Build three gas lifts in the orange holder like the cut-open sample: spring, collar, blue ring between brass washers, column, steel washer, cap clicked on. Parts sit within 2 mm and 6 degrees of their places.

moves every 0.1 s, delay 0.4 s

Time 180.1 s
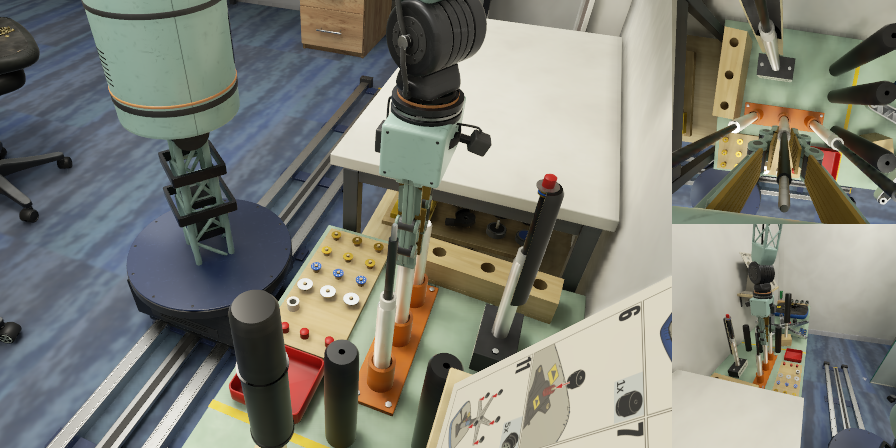C540 R528637404500600500461500408027e500443438

R487499505
R476500510
R465503515
R458510517
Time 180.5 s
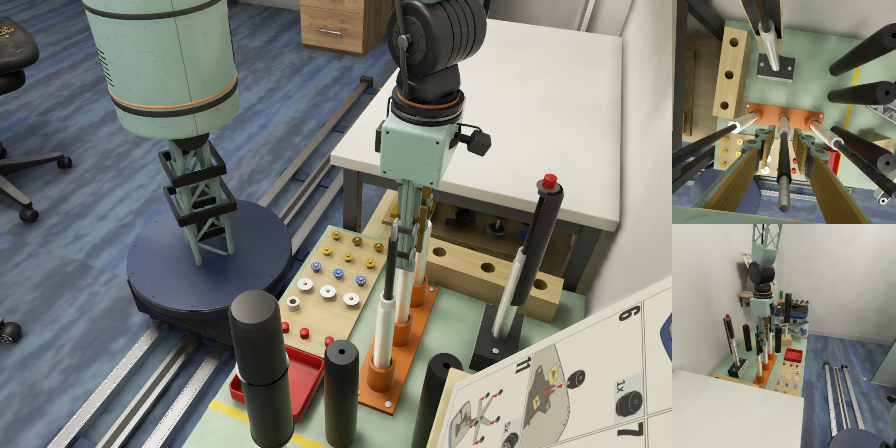C540 R527637404500600500461500408036e500443438

R455519516
R458528515
R461533514
R463536514
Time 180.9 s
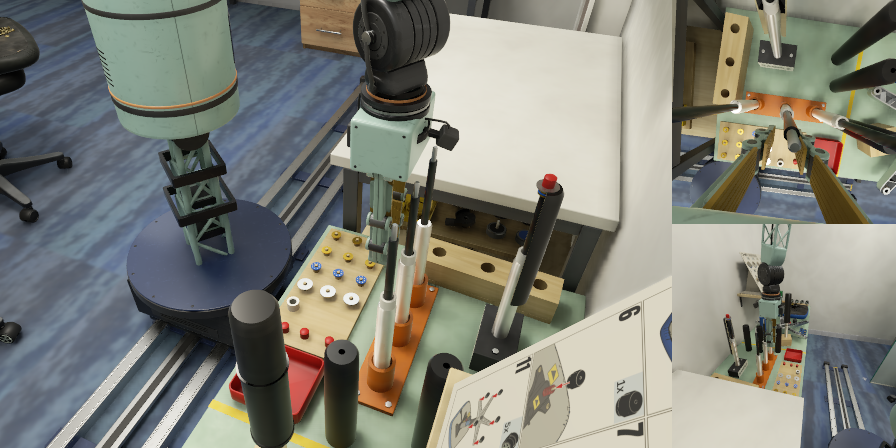C540 R514639410501600499461500408036e494441435

R464538513
R466539512
R467541511
R471542509
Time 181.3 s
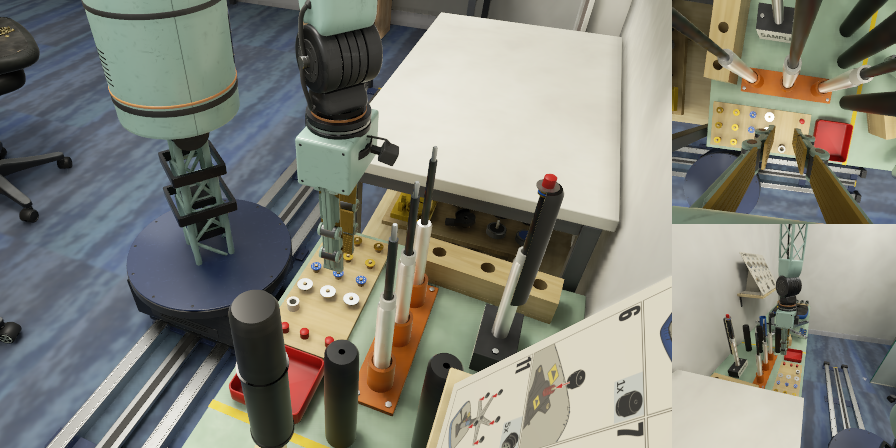C540 R497652416500600499461500408036e490450426

R476541508
R484535506
R492526503
R497515501
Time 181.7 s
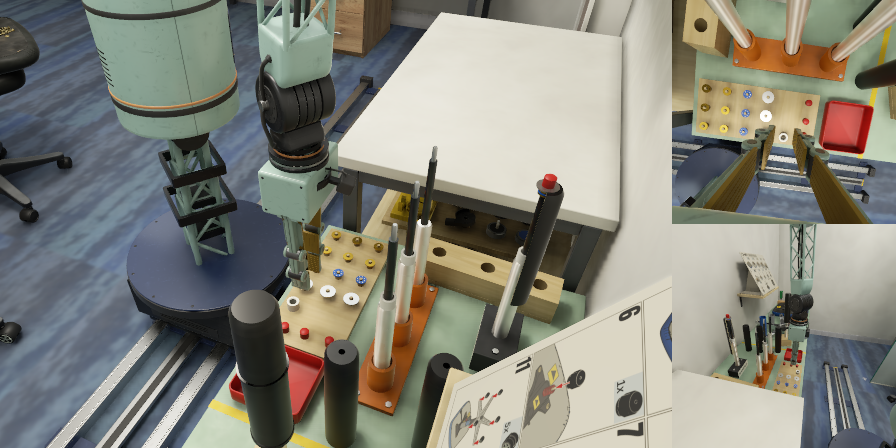C540 R482672420501600500461501408036e485467414

hold
R500501500
hold
hold
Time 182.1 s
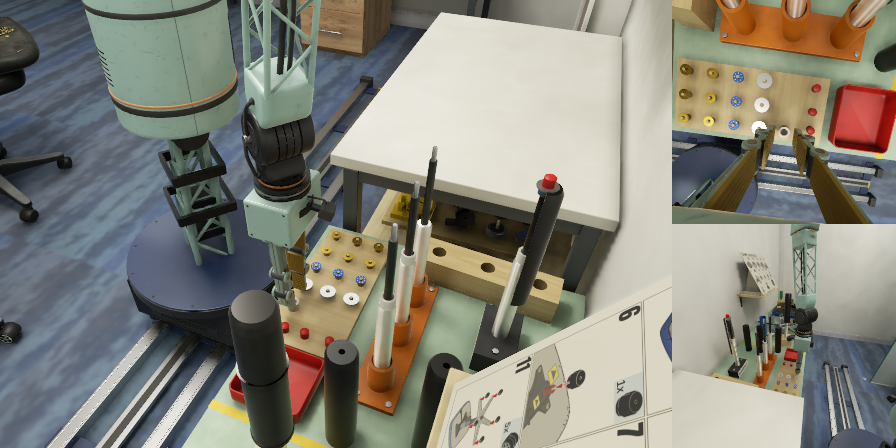C540 R478682422500600500461500408036e485480409

R501506500
R501512500
R500514500
R499511500
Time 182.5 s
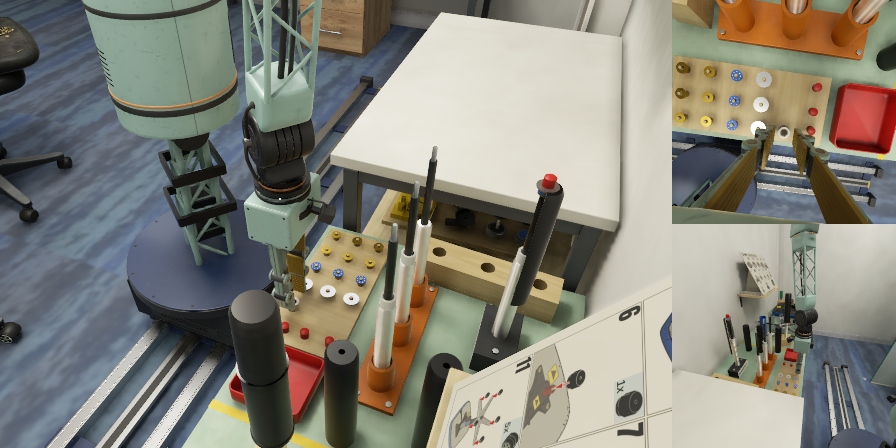C540 R478682422500600500461500408036e485480409

R500507500
R500503500
hold
hold
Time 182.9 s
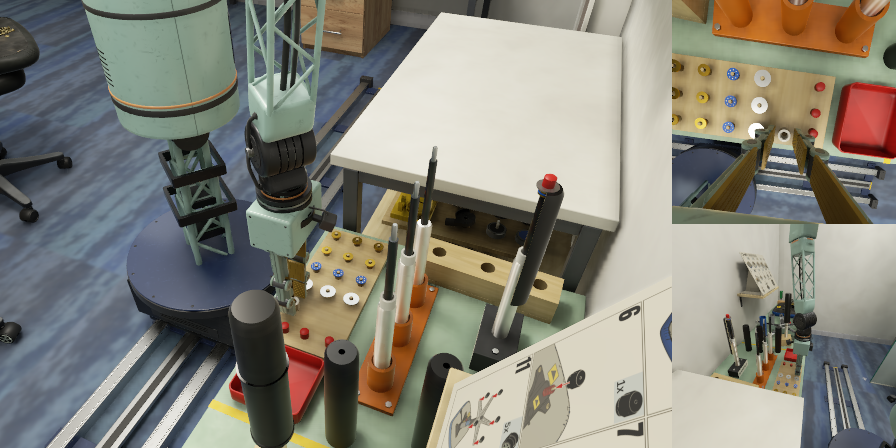C540 R478687422500600500461500408036e486485408

R500500500500500500481
hold
hold
hold
R500498500
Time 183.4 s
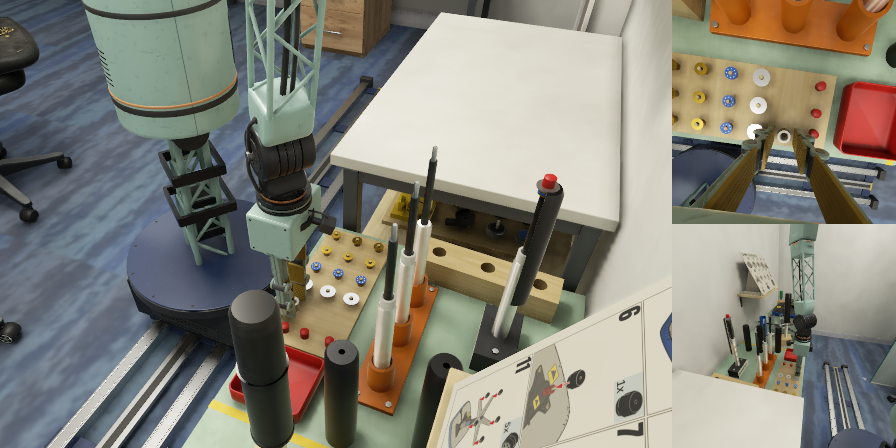C540 R478688422500600500461500408031e486486408

R501490500500500500492
R502479501
R508465502
R514455503
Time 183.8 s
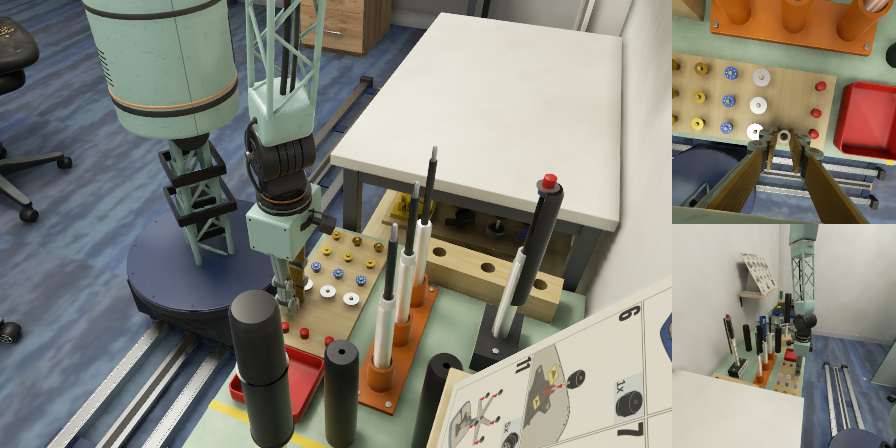C540 R478687422500600500461500408023e486486408

R521451504
R525451504
R528451505
R529451506
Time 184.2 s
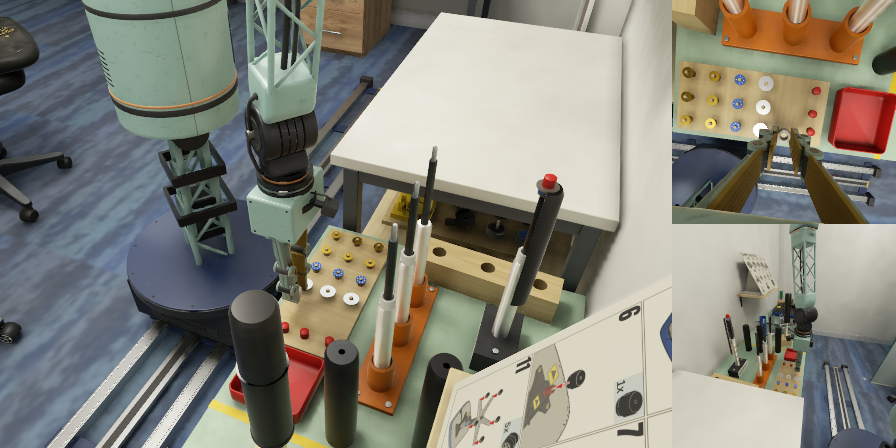C540 R482671423500600499461499408023e487472413

R529451505
R529452505
R529451505
R529452505
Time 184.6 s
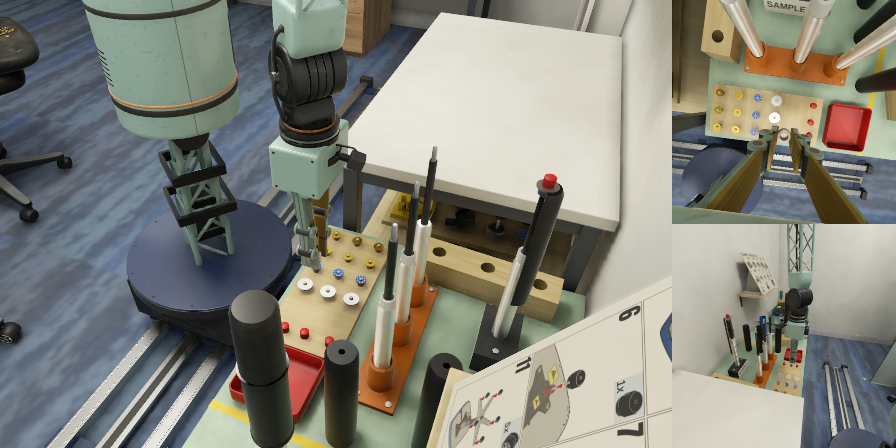C540 R492653425500600499461499408023e492450427

R530451505
R530451505
R530451505
R530452505
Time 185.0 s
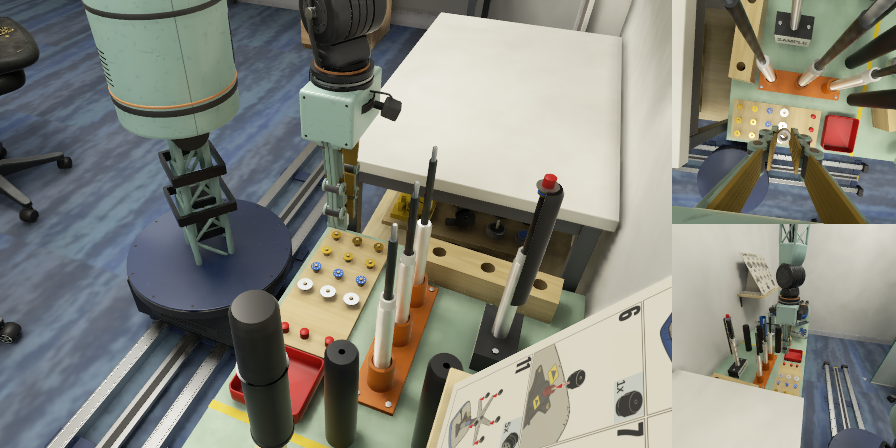C540 R504633427500600499461500408023e493431442

R533453504
R534456502
R538465498
R539477495
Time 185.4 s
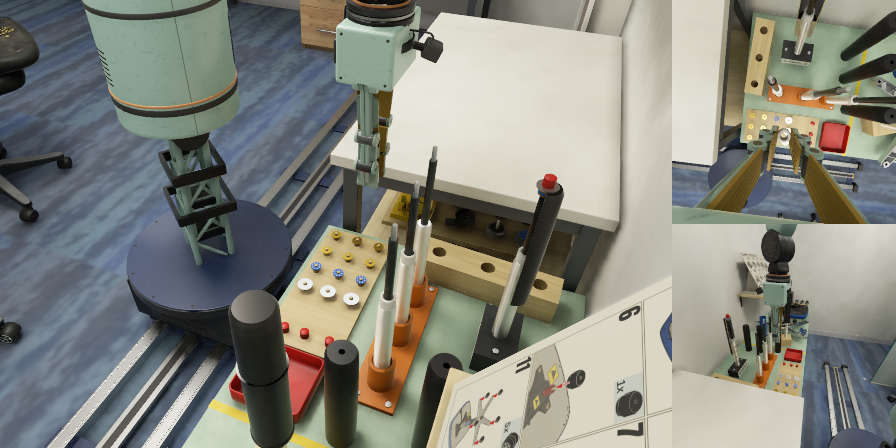C540 R517612429500600499461499408023e492415457

R533492493
R522501493
R511504495
R504502497
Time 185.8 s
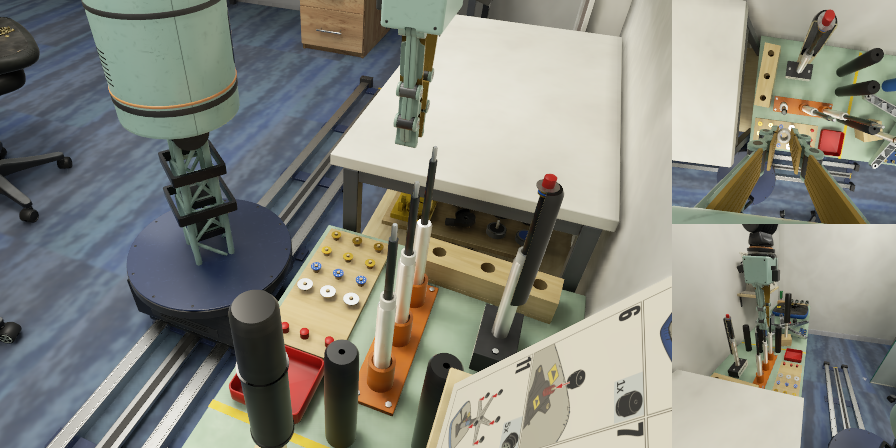C540 R532597429499600500461499408023e493408468

hold
hold
R500506500
R500511500
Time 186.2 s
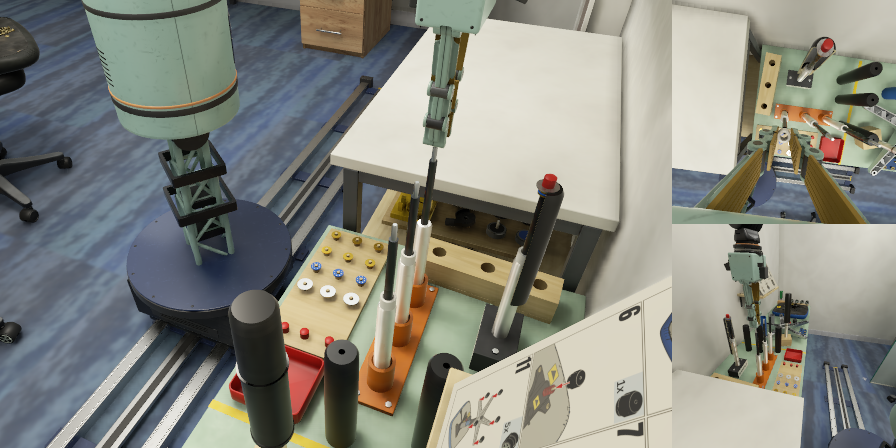C540 R538597427500600500461500408023e495410467

R500515500
R500514500
R500514500
R500515500
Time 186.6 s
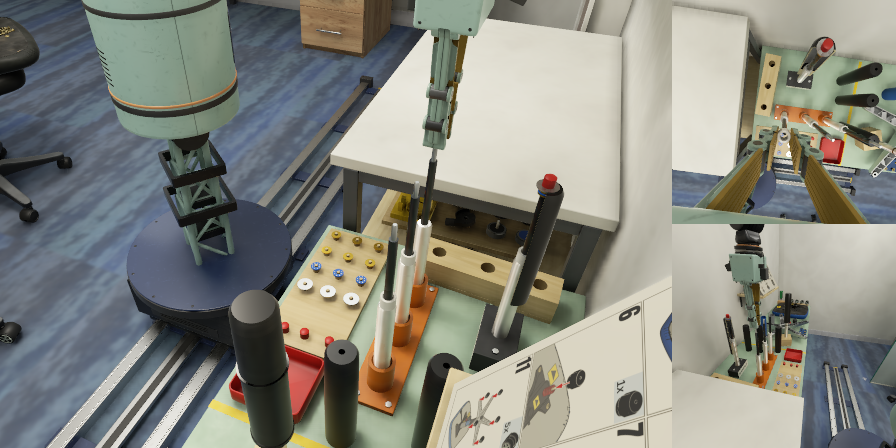C540 R538599427500600500461500408023e496411466

R500518500
R500521500
R500529500
R500538500
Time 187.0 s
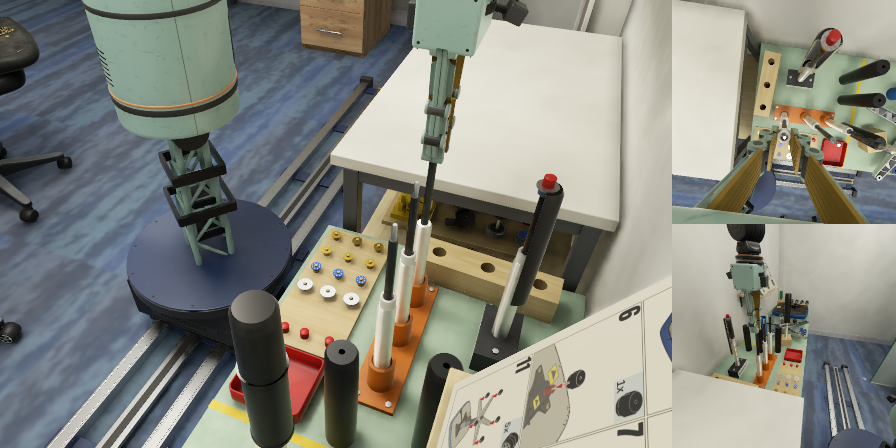C540 R538607427500600500461500408023e499416463

R500544500
R500543500
R500537500
R500530500
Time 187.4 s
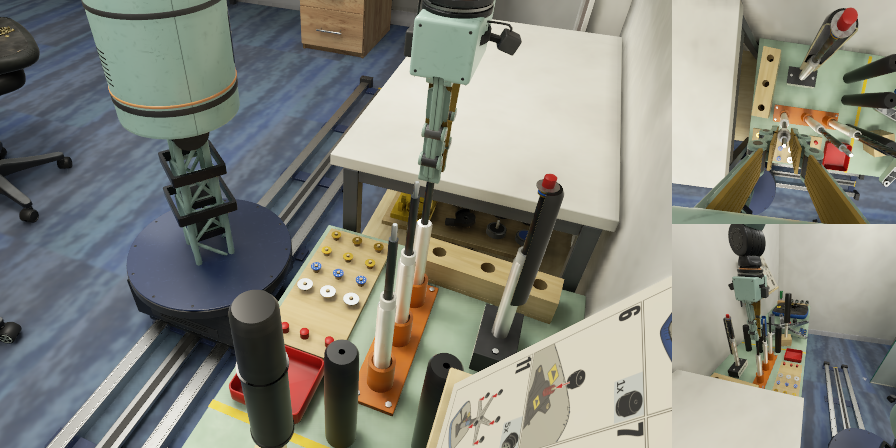C540 R538618427500600500461500408023e504425458

R500520500
R500513500
R500506501
hold
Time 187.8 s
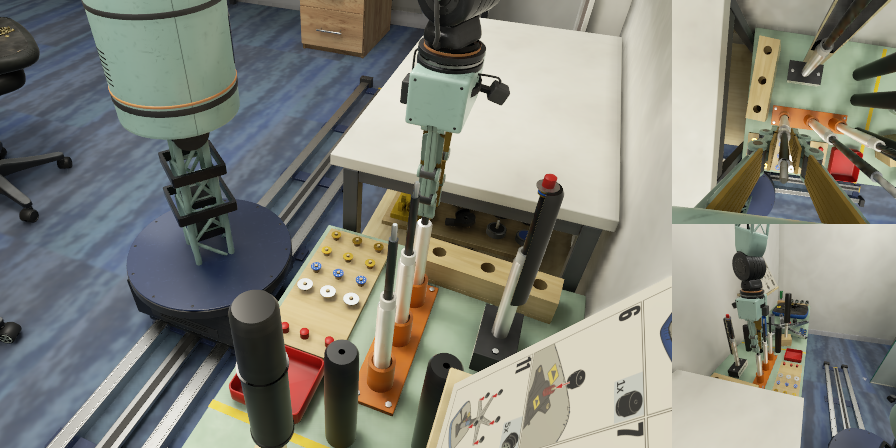C540 R538635427500600500461500408023e511438452

R500500500
hold
R500500500500500500511
hold
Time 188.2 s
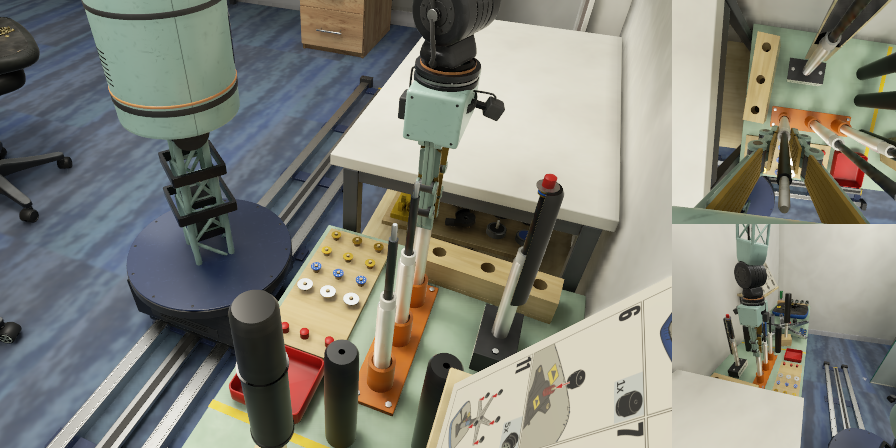C540 R538638427500600500461500408023e512440451

hold
hold
R499500500
R491499503
R481499508
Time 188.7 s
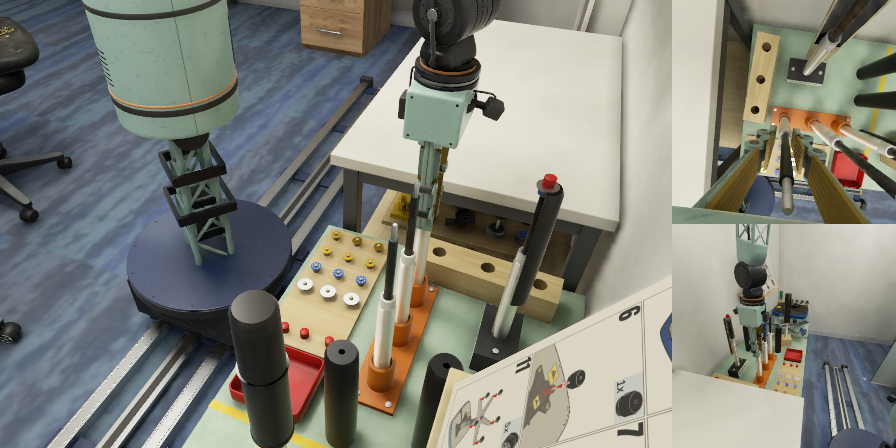C540 R538638427500600500461500408034e512440451

R469501514
R462506520
R463518524
R470530525
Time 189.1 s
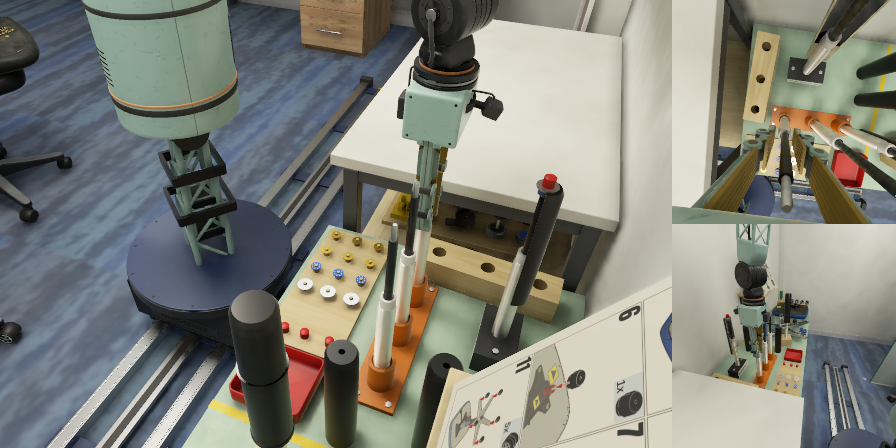C540 R535637428500600500461500408034e511439451

R482542524
R492547522
R498550519
R500550517
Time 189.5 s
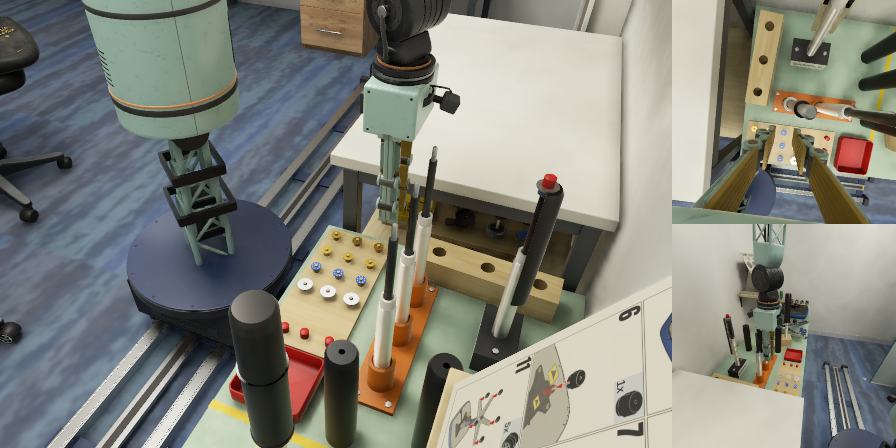C540 R521642437501600499461500408034e510442447

R501548514
R501544510
R499534506
R500523503
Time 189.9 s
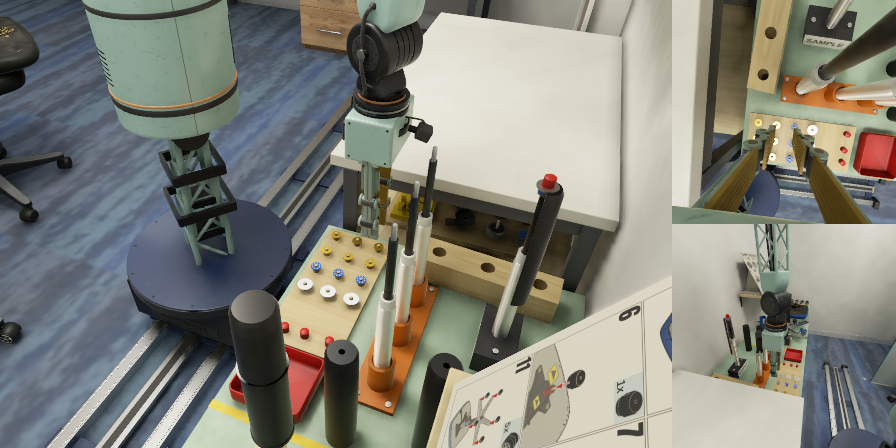C540 R517663445500600500461500408034e520463444

R500511501
hold
hold
hold
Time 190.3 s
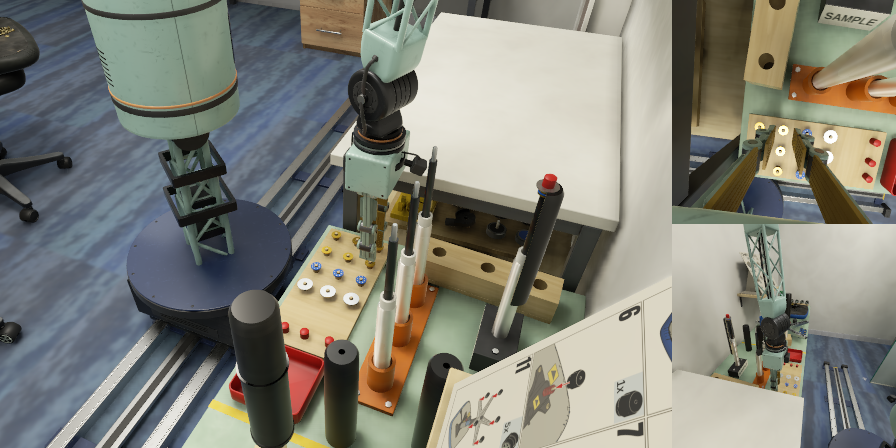C540 R517680449500600500461500408034e526478442

hold
R500506500
R500512500
R499514500
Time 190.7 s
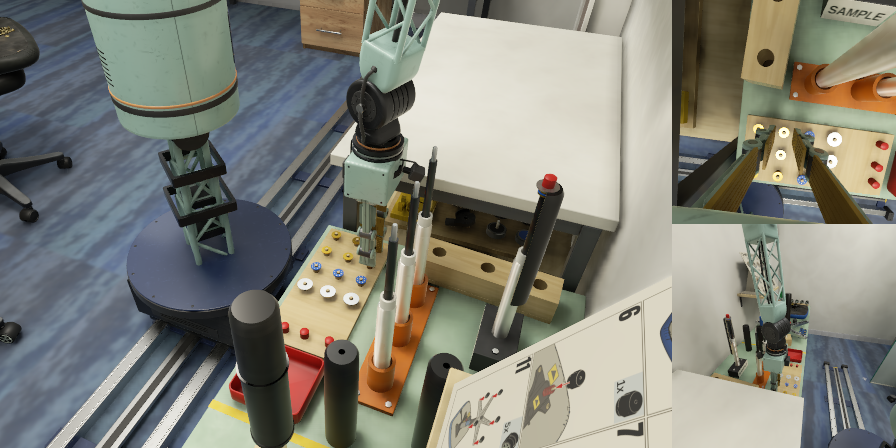C540 R517681449500600500461500408034e526479442

R499512500
hold
R500502500
R500500500
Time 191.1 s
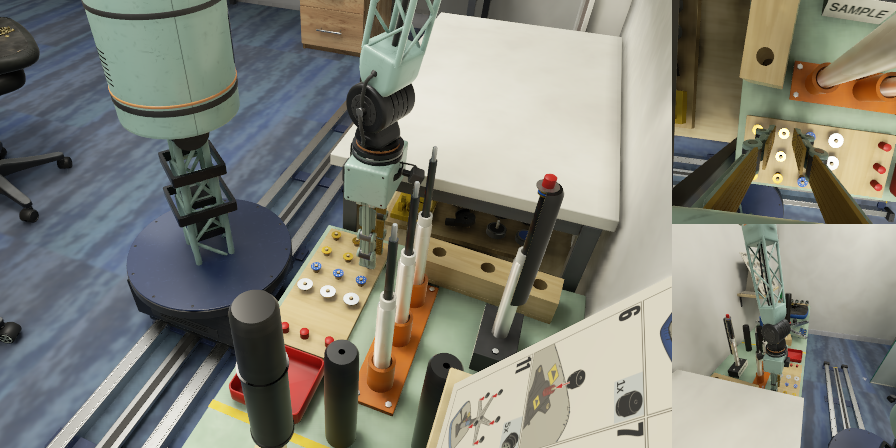C540 R517685449500600500461500408034e527483441

hold
hold
hold
R500500500500500500481
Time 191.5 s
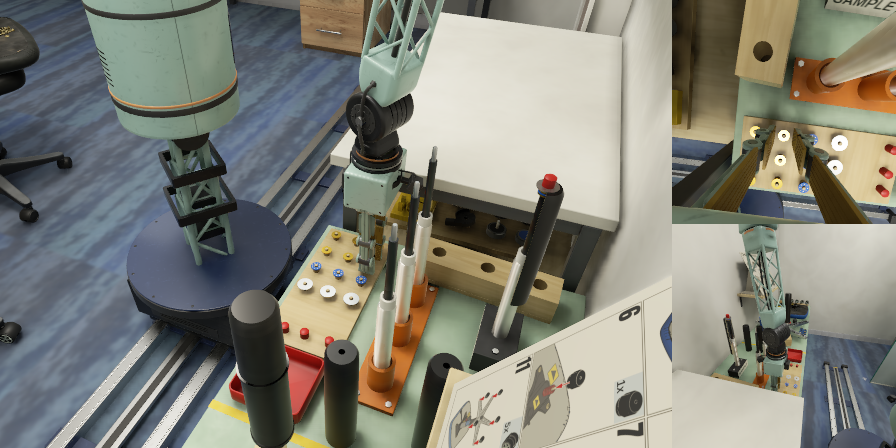C540 R517687449500600500461500408034e527485440

hold
hold
hold
hold
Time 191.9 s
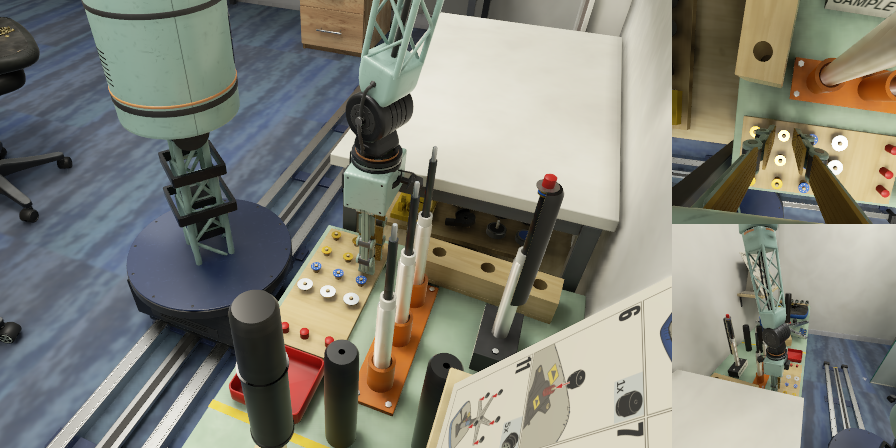C540 R517687449500600500461500408030e527485441

hold
R500495500500500500492
R500486499
R499473495
R498463487
R497457479
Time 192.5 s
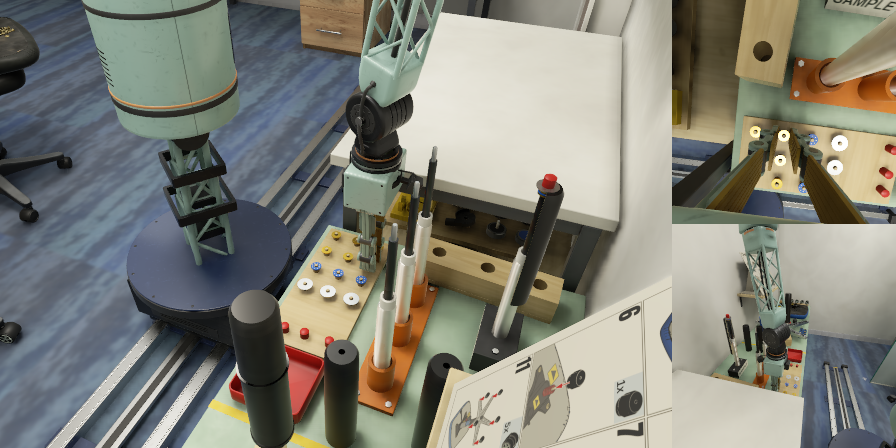C540 R517687449500600500461500408021e527484441

R496456473
R495456469
R495457467
R495458467
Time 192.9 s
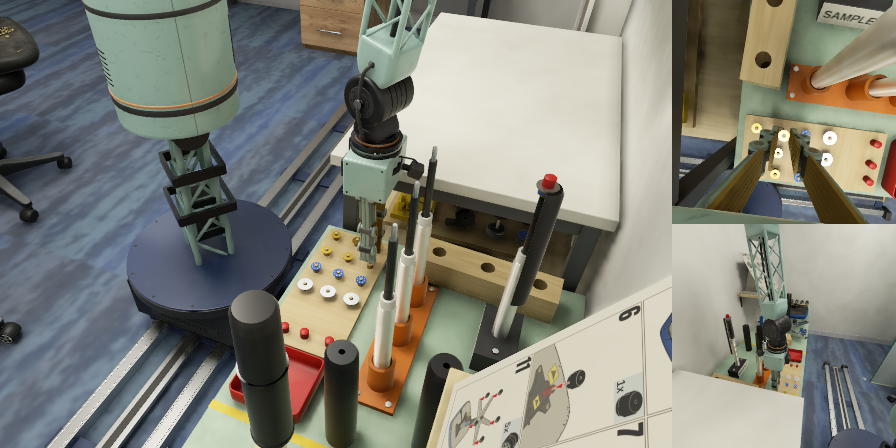C540 R517674446501600499461500408021e521470440

R496458466
R495458466
R495458466
R495458466
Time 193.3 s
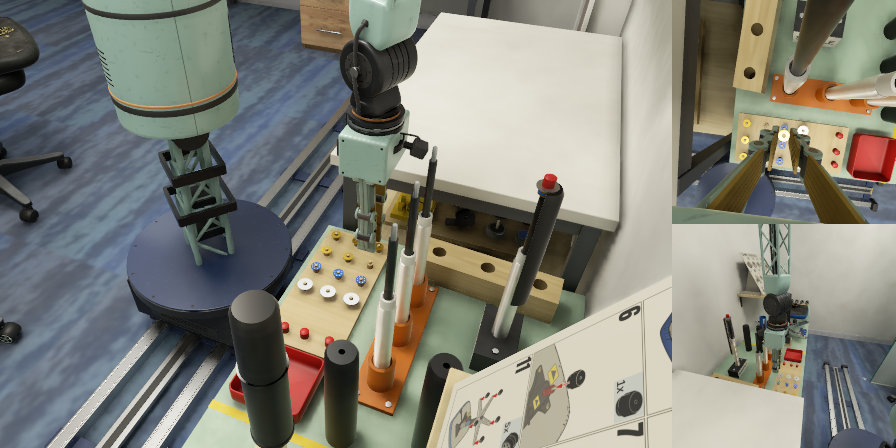C540 R515656433501600500461500408021e508451438

R495458466
R495458465
R495459466
R495459466500500501500
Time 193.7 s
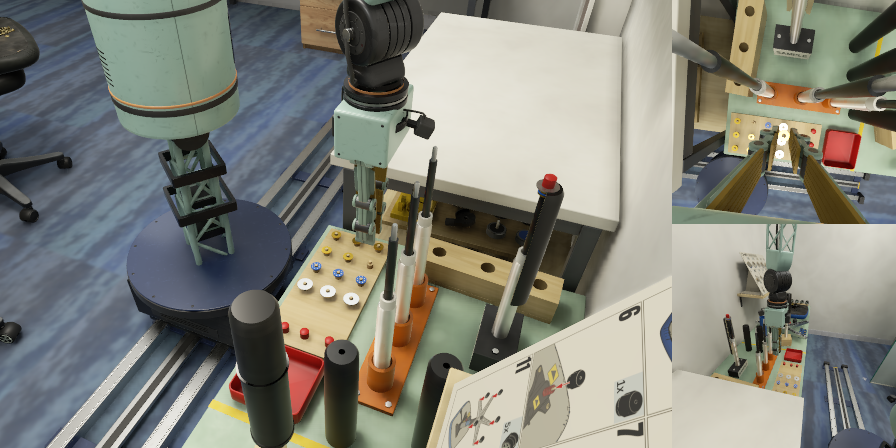C540 R513638419501600500461500408021e495436439

R496459466
R497459465
R500460464
R507467465
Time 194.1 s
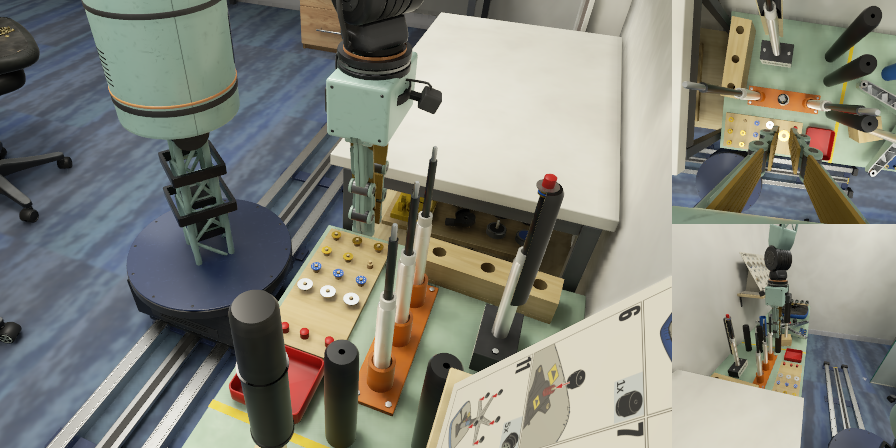C540 R510618403501600500461501408021e484425441

R515478469
R519491476
R519501486
R514504493
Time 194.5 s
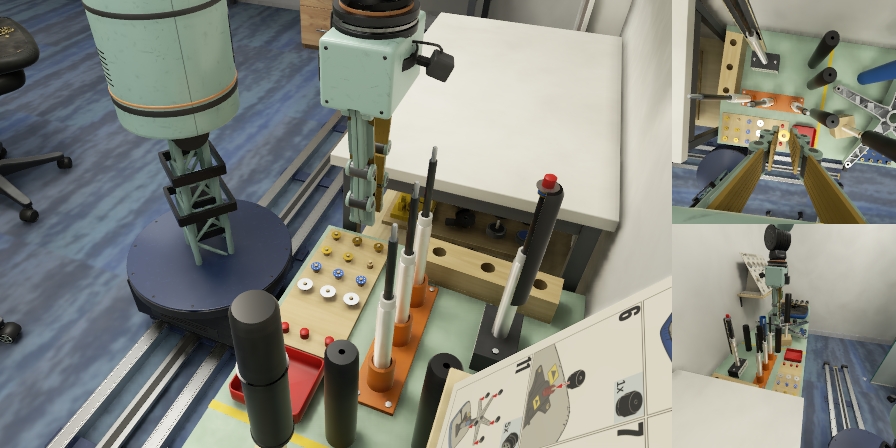C540 R511601388500600501461501408021e476418442

hold
hold
R500501500
hold
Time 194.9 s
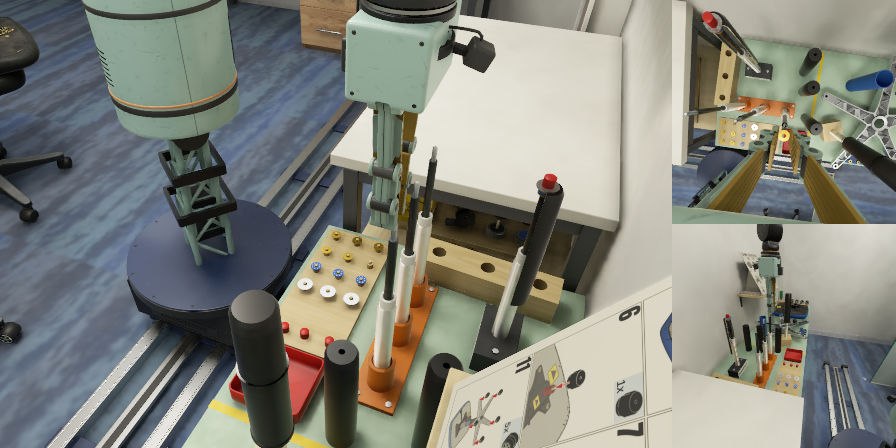C540 R518599381499600501461501408021e479421441

hold
R500503500
R500507500
R500510500
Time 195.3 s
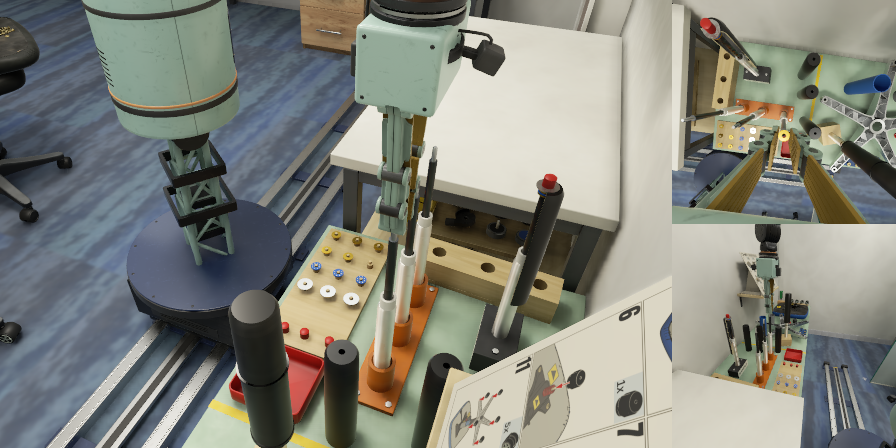C540 R518599381500600500461500408021e479421441

R500510500
R500510500
R500510500
R500509500
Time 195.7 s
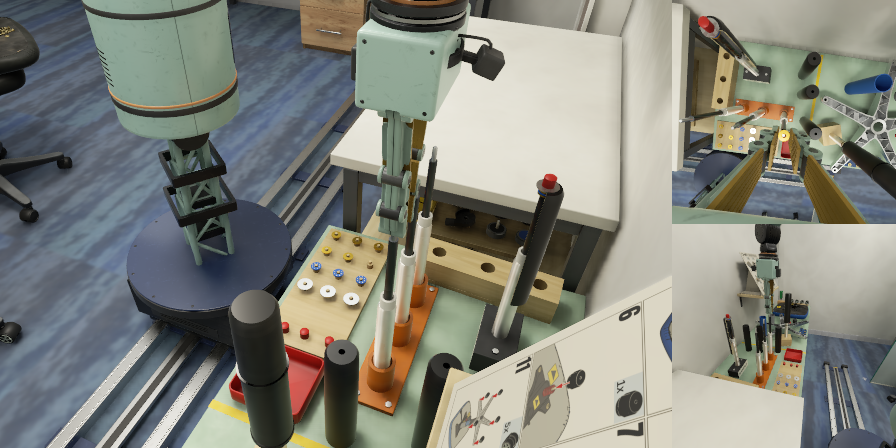C540 R518601381500600500461500408021e480423440

R500508500
hold
hold
hold
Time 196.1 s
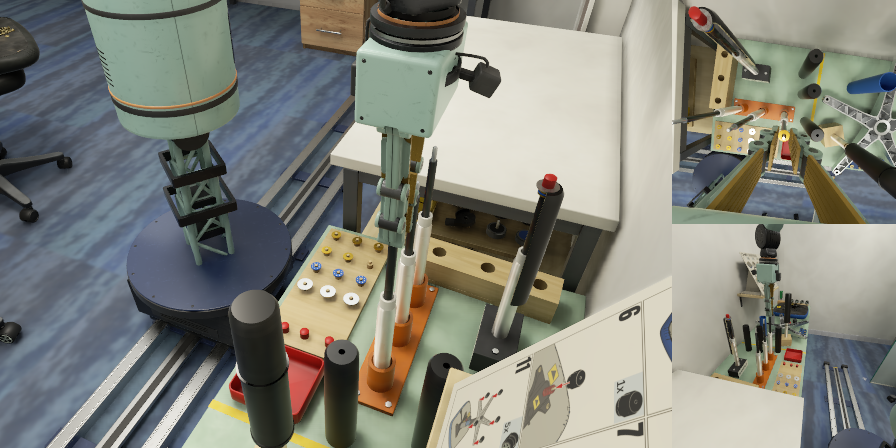C540 R518606381500600500461500408021e481425438

hold
R500500500500500500511
hold
hold
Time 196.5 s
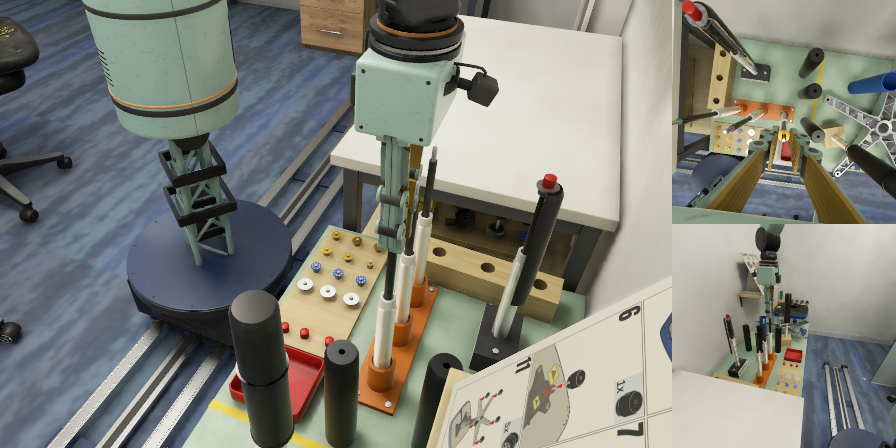C540 R518607381500600500461500408021e481426438

hold
R499500501
R491499504
R482500509
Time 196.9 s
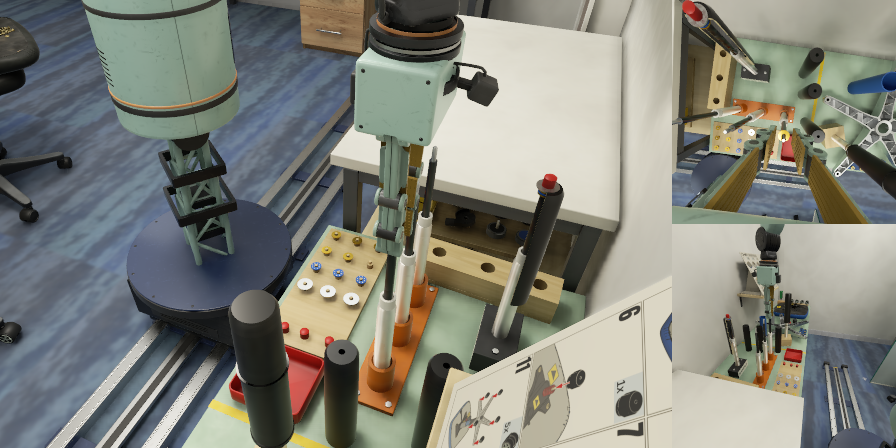C540 R518607381500600500461500408032e481426438

R476504517
R476512525
R482523534
R490532539
R496538541
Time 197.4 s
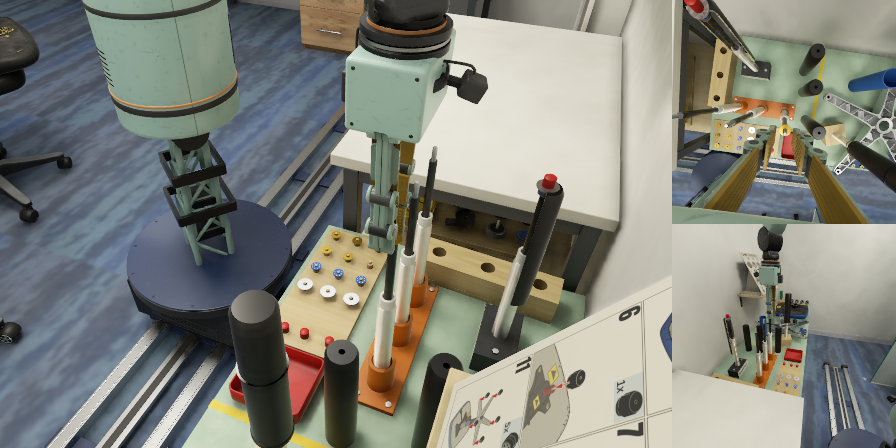C540 R513607383500600500461500408032e478423438

R498538541
R499538541
R500538541
R499538541
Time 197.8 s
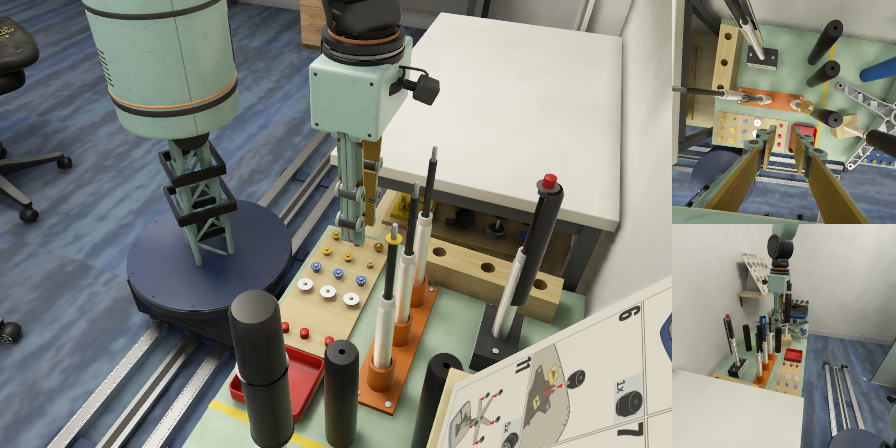C540 R507618398500600500461500408032e482426438

R500538540
R499539540
R499538540
R499537540
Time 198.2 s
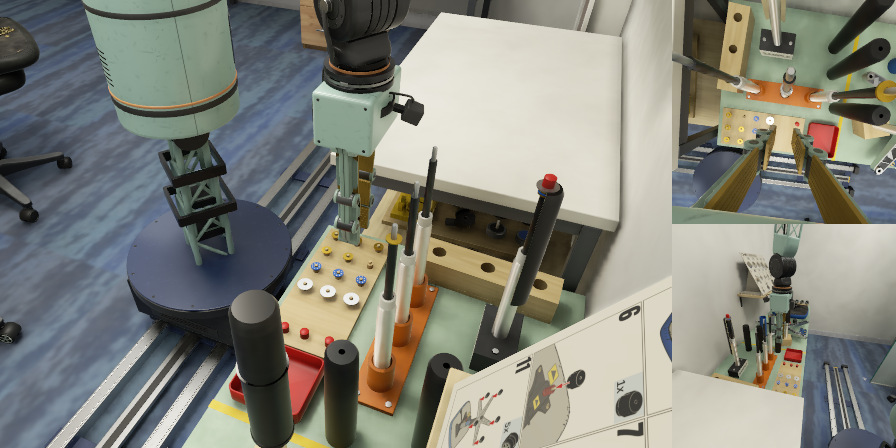C540 R506634415500600499461499408032e492436437

R500538540
R500541539
R500542536
R499542531
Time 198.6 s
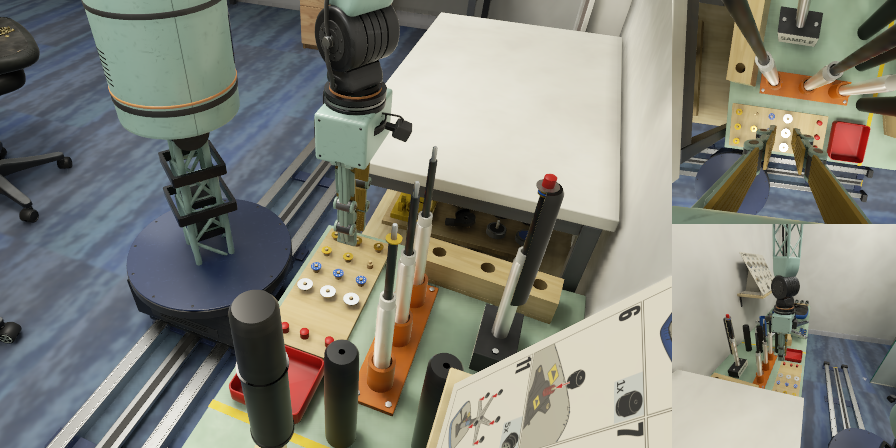C540 R506653434500600500461500408032e504450437

R499541525
R500533515
R500523507
R499510502
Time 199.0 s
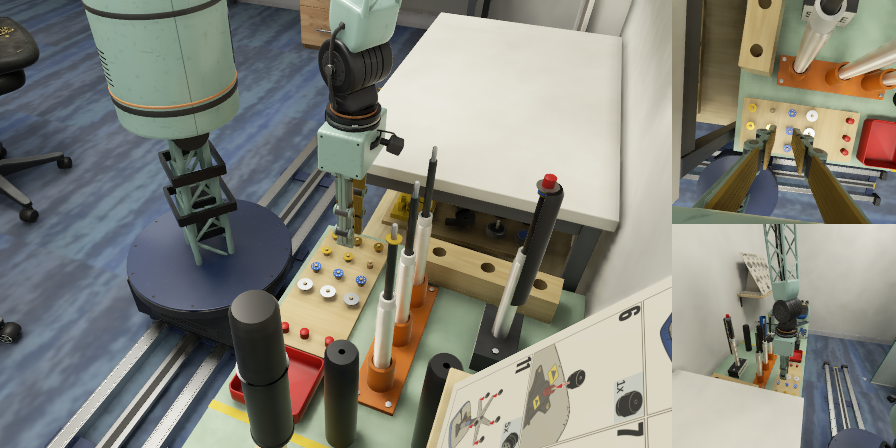C540 R506668448499600500461499408032e518469438

R499503500
hold
R500500500
R500501500
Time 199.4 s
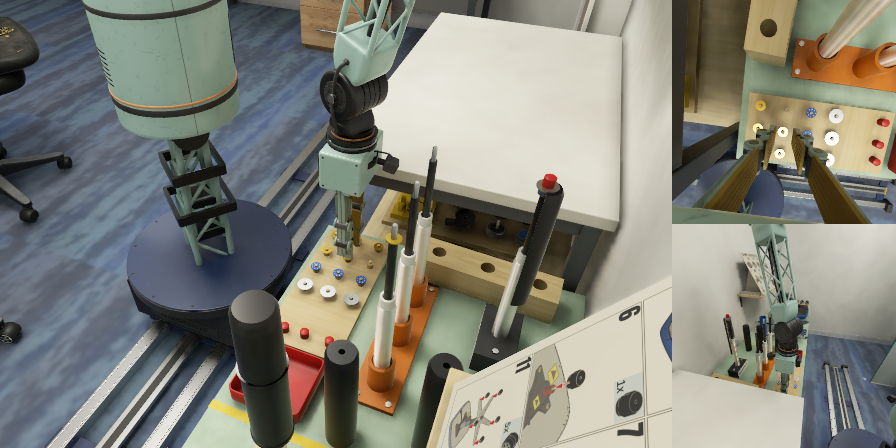C540 R506681454499600500461500408032e523481438

R500506500
R500511501
R500514501
R500512501
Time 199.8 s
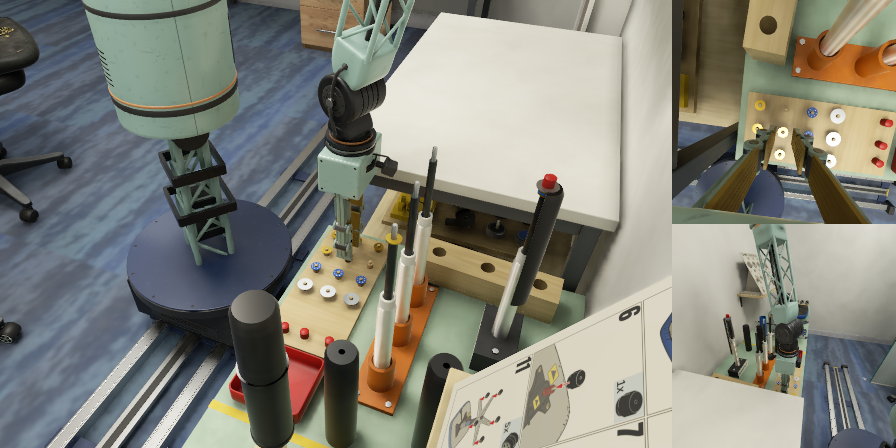C540 R506681454500600500461500408032e522481437

R500507501
hold
R500500500
hold
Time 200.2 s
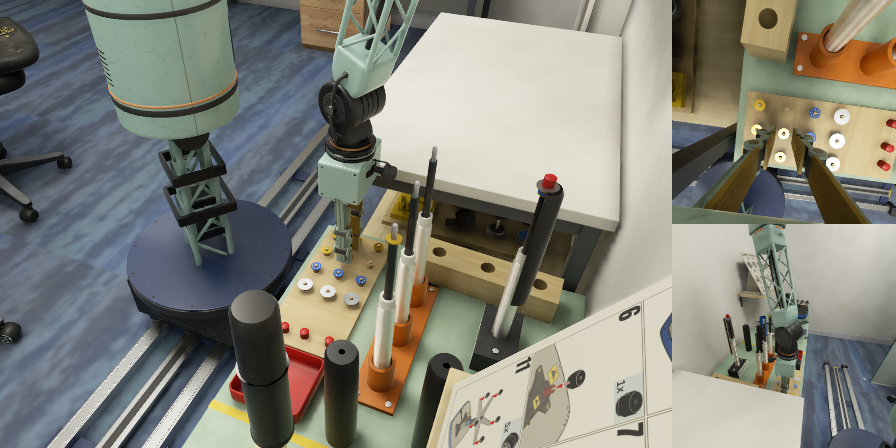C540 R506686454500600500461500408032e524486437

R500500500500500500483
hold
hold
hold
hold
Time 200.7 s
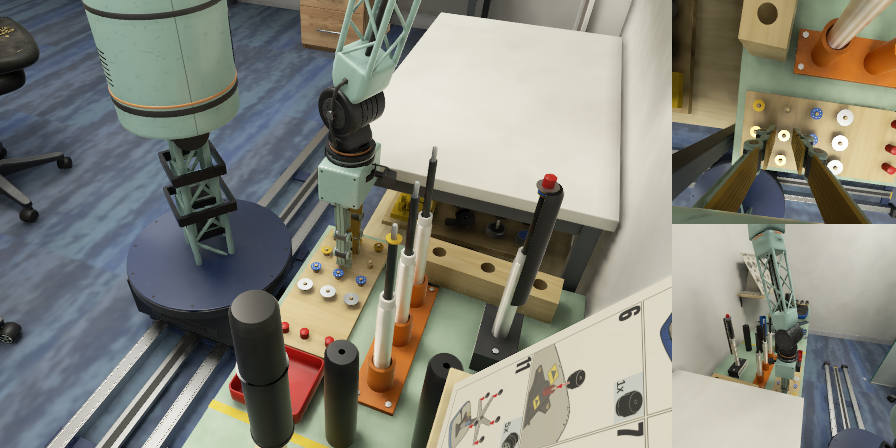C540 R506687454500600500461500408032e524487436

hold
R500499500500500500492
R500490499
R500479498
